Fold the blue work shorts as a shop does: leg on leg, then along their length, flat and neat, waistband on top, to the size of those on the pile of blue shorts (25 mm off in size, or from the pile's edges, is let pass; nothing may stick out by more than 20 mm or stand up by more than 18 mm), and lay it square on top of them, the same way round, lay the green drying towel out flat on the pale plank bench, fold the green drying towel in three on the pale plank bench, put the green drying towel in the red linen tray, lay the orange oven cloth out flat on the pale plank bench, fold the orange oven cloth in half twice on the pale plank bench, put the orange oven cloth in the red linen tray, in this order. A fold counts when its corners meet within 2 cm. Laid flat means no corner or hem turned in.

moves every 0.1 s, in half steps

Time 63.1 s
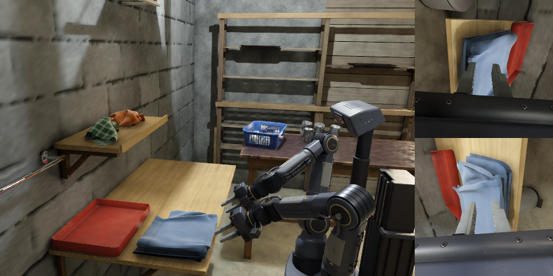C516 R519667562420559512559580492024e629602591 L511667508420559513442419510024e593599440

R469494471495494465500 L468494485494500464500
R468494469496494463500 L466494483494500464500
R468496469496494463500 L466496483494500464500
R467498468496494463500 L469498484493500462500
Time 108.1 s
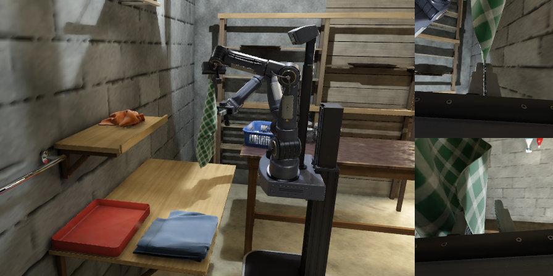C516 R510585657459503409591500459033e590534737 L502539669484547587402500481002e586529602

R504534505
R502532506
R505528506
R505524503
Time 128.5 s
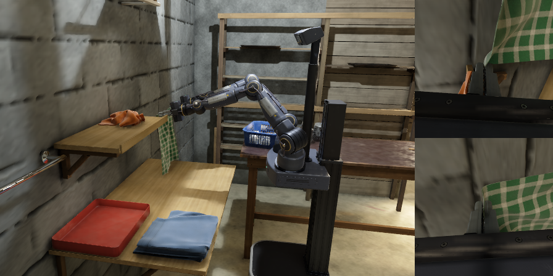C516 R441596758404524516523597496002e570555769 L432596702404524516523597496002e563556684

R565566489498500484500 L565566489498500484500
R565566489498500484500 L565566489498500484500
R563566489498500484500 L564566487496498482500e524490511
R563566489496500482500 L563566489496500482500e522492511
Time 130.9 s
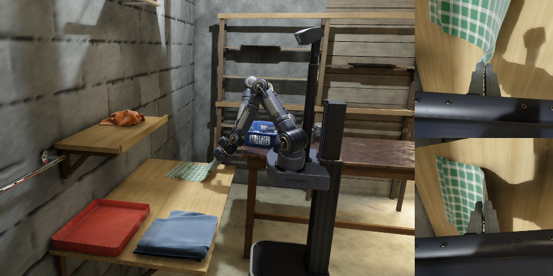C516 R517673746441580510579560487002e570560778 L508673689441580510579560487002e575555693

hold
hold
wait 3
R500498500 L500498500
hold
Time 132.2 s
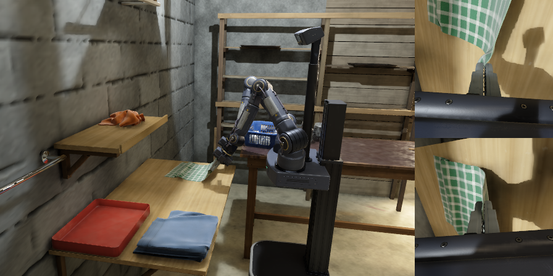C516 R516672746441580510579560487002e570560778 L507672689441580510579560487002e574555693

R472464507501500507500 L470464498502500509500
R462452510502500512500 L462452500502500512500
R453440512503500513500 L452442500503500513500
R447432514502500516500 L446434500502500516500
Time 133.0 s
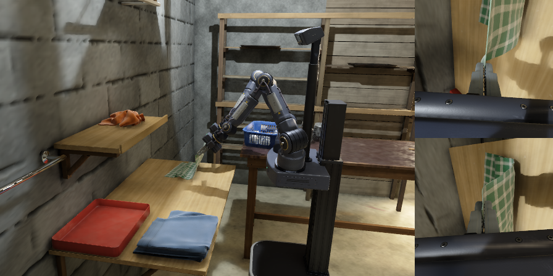C516 R497648751427567512566574489002e580550776 L487648690427567513566574489002e578547684

R450424511504500518500 L450424504504498518500
R455424510502502516500 L451424503502498516500e515492496
R456422509502502516500 L454422503502500516500
R458420508503500513500 L458422502501500514500
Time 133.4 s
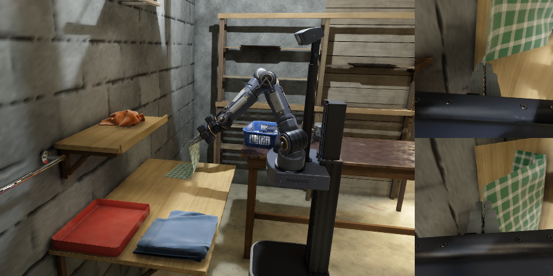C516 R487632753420559513558581490002e585547775 L477632692420559514558581490002e580544682

R458418508503500513500 L458418502501498514500
R461418508501500514500 L461418503501498514500
R463418509502500516500 L463418504502500516500
R463414509504500515500 L463416504502500516500
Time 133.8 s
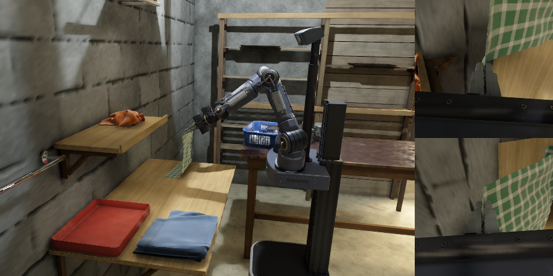C516 R479616754415551513550586492002e589543773 L469616693415550514550586491002e583541678

R462416507503502513500 L461416503503500513500
R462416507501502514500 L463418501503498513500
R461416508502500516500 L461418503503500513500
R461418508504500515500 L460420504501500514500
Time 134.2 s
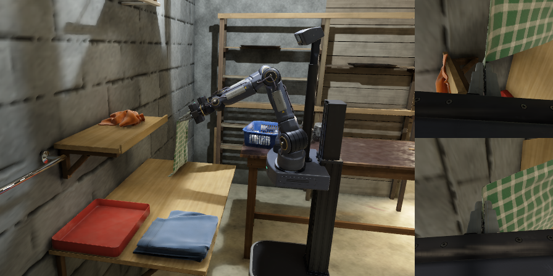C516 R470599755410542514541591493002e590542771 L460599694411542515542591493002e583540675

R459418510503500513500 L457418504501500514500
R458418508503500513500 L457418504504498515500
R455412508503500513500 L455412505504498515500
R453408509504502515500 L453406505502500516500
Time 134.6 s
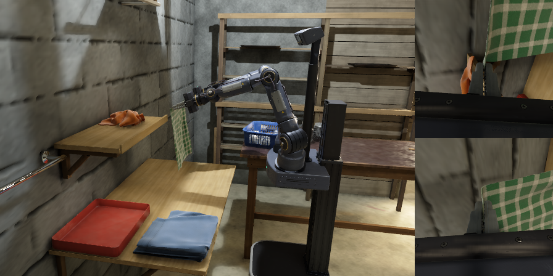C516 R461582757407534515533594495002e589542769 L451582696407533515533594495002e580540673

R452408510502502516500 L453406505501500514500
R451414509501500514500 L451414506503500513500
R449428510503500513500 L448428505503500513500
R445444511503500513500 L444446506501500514500
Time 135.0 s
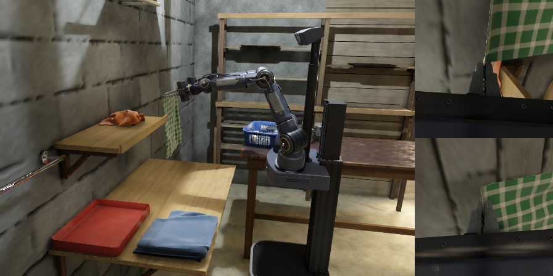C516 R451566759404525515524597496002e584544768 L441566697404525516524597496002e574541671

R440468512502500516500 L439470507502500516500
R432484514502500516500 L432486511502500516500
R424500514502502516500 L425498511502500516500
R422504514502502516500 L421502509502500516500
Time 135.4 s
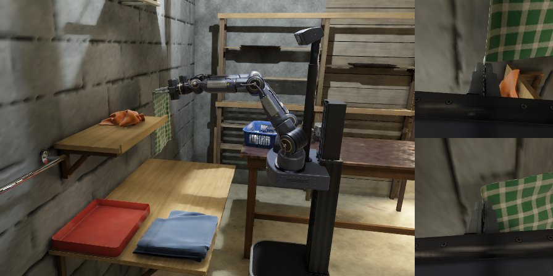C516 R438563761403516516516599497002e573550765 L428563700403516516515599497002e563549673

R423508513502500516500 L421508509504500515500
R430510512503500513500 L431512509503500513500
R447510511503500510500 L448514505503500510500
R463510509 L464512503502500509500
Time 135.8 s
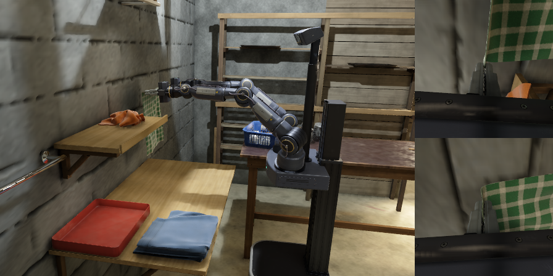C516 R423565763401506516506600499002e560562761 L413565702402506517506600499002e549564675

R481506505501502504500 L483508501
L494504499
hold
hold
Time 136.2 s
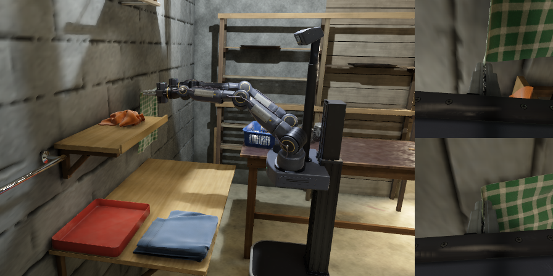C516 R421566764401505516505600499002e558566760 L411565702402505517505600499002e546568675

hold
hold
hold
hold
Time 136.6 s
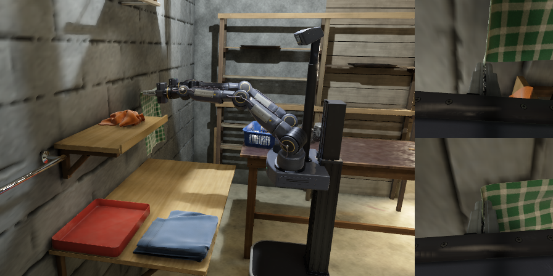C516 R421566764401505516505600499002e557566760 L411566702402505517505600499002e546568675

hold
hold
hold
hold
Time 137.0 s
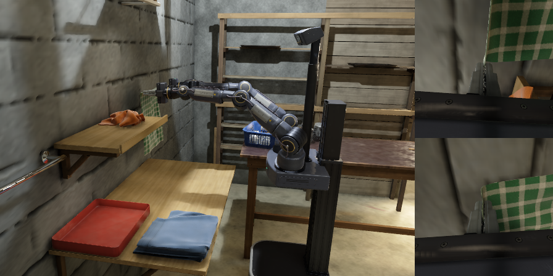C516 R421566764401505516505600499002e557566760 L411566702402505517505600499002e546568675

hold
hold
hold
hold
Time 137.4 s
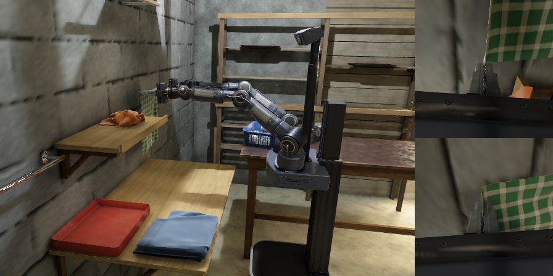C516 R421566764401505516505600499002e557566760 L411566702402505517505600499002e546568675

hold
hold
hold
hold
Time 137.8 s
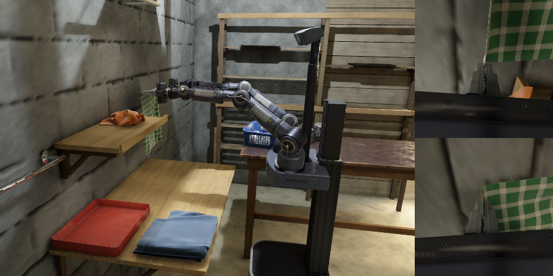C516 R421566764401505516505600499002e557566760 L411566702402505517505600499002e546568675

hold
R506512501 L503512498
R506524501 L503522498
R504540499500500497500 L505534496500498497500
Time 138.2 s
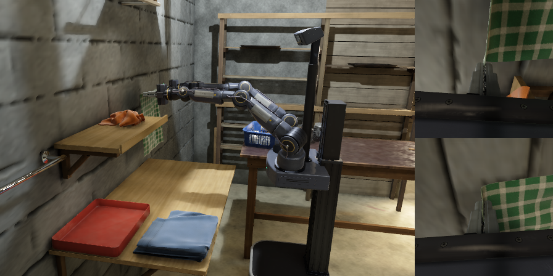C516 R421569764401505516505600499002e558565760 L411568702402505517505600499002e546568676

R504552499 L505544496
R508560501499500496500 L508554497499500496500
R510564500 L508558497499500496500
R514564499 L512556496
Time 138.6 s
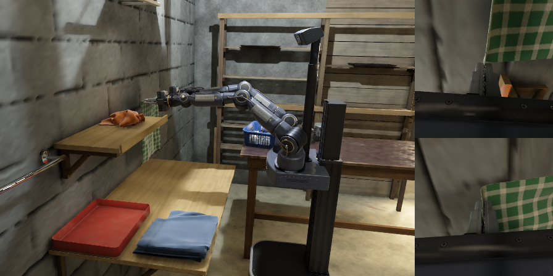C516 R422581763402508516508600499002e558566761 L412579702402508516508600498002e547568679

R514566499499500496500 L515558496500500497500
R516560500 L515554496499500496500
R519558498499500496500 L516552495498500494500
R527554496499500493500 L525550493499500493500
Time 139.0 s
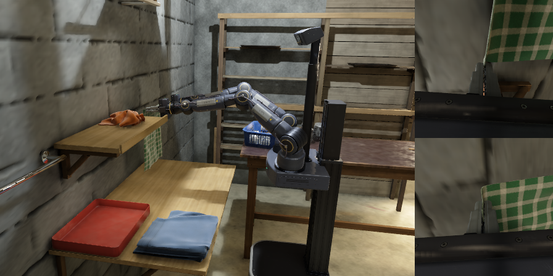C516 R424592763402510516510599498002e558569767 L414589702402510517510599498002e549569682

R535548495498500488500 L535548493500500490500
R547546495498500488500 L548544490498498488500
R556546494498502488500 L555544489497498487500
R559544491498502488500 L560544488497500487500
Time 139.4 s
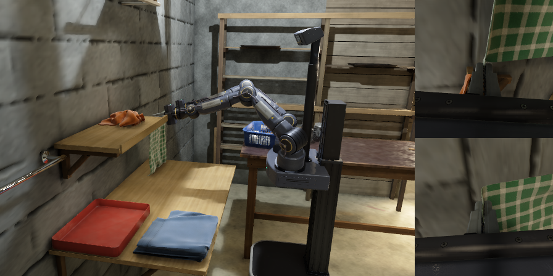C516 R434603762403519516518598497002e562565771 L424600700403519516519598497002e555564685

R557542491497500487500 L557542488498500488500
R557542491497500487500 L556544486500500487500
R556540494497500487500 L554540490499500486500
R558542492499500486500 L555540489498500484500e525480503
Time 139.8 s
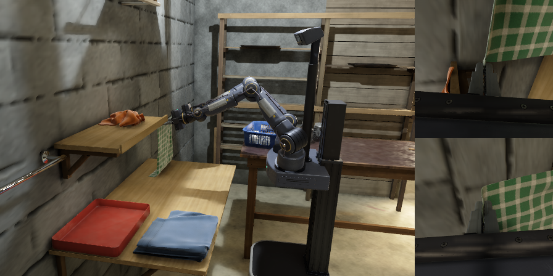C516 R444611760405526515526596496002e567561774 L434608698405526516526596496002e561558684

R558540492499502486500 L557538488496500485500e527482504
R558540492499502486500 L557538488497498487500e524482501
R557540491498500484500 L557540488499498486500e522480495
R555540492499500486500 L555540489499500486500e518484496
